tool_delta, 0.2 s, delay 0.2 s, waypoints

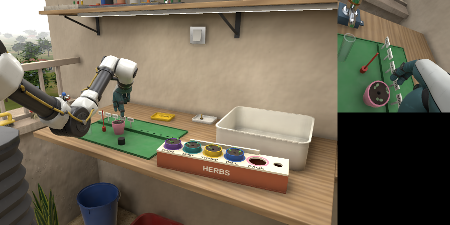R -217 362 1121, 0 100 -1, -39 0 92, 69, tips 15 5 124, 24 89 126, 6 89 125, -10 40 66, -21 39 59. Base. Camera 479, 0 31 95, 100 1 0

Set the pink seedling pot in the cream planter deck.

R505524528499499491501t500500500i500500500m500500500r500500500l501500499 B499500500
